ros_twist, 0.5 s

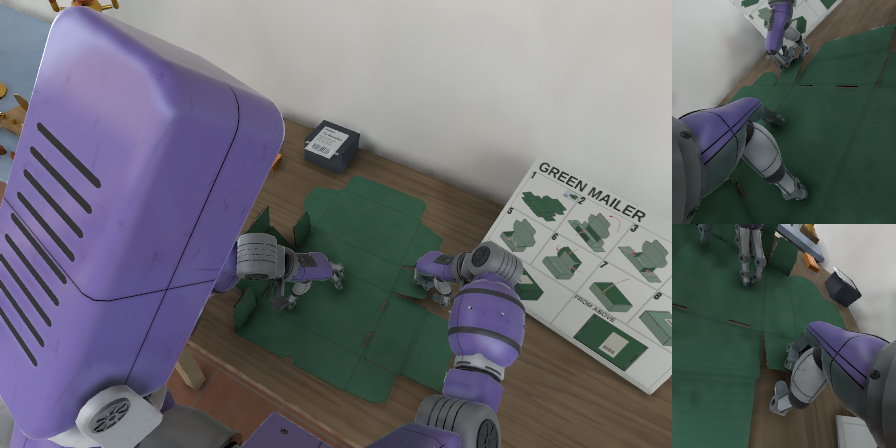R 611 -218 6, -2 -7 -100, 37 93 -7, 5, tips 16 19 107, 20 36 72, 6 44 74, -10 40 66. L 478 -10 15, 3 -1 -100, -85 52 -3, 96, tips 15 12 122, 24 -104 125, 6 -107 126, -10 -40 66. Base. Camera 88 -220 788, 58 26 -77, 48 -88 6

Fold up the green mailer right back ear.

right_twist: {linear: {x: 0.001, y: 0.107, z: 0.055}, angular: {x: 0.13, y: -0.05, z: 0.00}}
right_gripper: {position: 0.005}
right_thumb: {thumb_x: 0.000, thumb_y: 0.000, thumb_z: 0.000}
right_index: {index_x: 0.000, index_y: 0.000, index_z: 0.000}
right_middle: {middle_x: 0.000, middle_y: 0.000, middle_z: 0.000}
right_ring: {ring_x: 0.000, ring_y: 0.000, ring_z: 0.000}
left_twist: {linear: {x: 0.000, y: 0.000, z: 0.000}, angular: {x: 0.00, y: 0.00, z: 0.00}}
left_gripper: {position: 0.088}
left_thumb: {thumb_x: 0.000, thumb_y: 0.000, thumb_z: 0.000}
left_index: {index_x: 0.000, index_y: 0.000, index_z: 0.000}
left_middle: {middle_x: 0.000, middle_y: 0.000, middle_z: 0.000}
left_ring: {ring_x: 0.000, ring_y: 0.000, ring_z: 0.000}
cmd_vel: {linear: {x: 0.000, y: 0.000}, angular: {z: 0.000}}
